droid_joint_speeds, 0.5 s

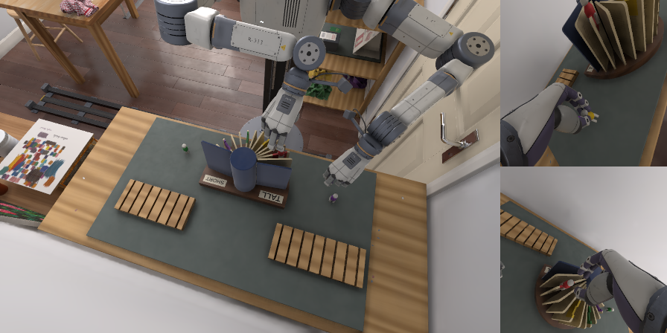R joints 101 -1 -93 88 62 -97 101, 543 104 1118, 4 -4 -100, 97 -24 5, 24, tips 15 27 124, 24 66 126, 7 67 126, -10 40 66, -21 39 59. L joints 64 70 -77 107 78 -45 0, 530 289 956, 0 0 -100, -80 60 0, 5, tips 15 -38 124, 24 -57 125, 6 -58 125, -9 -40 59, -21 -40 53. Torso joints 756. Base. Camera 910 128 1678, -43 -13 -89, -27 96 -1

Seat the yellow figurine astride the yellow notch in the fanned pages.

[-0.06, 0.65, -0.08, 0.73, -0.12, 0.16, -0.04, 0.73, 0.000, 0.000, 0.000, 0.000, 0.000, 0.000, 0.000, 0.000, 0.000, 0.000, 0.000, 0.000, 0.000, 0.000, 0.000, 0.28, -0.14, 0.14, 0.27, 0.21, -0.42, -0.03, 1.00, 0.000, 0.000, 0.000, 0.000, 0.000, 0.000, 0.000, 0.000, 0.000, -0.002, -0.003, -0.003, -0.001, -0.002, -0.002, 0.000, 0.000, 0.000, 0.000]
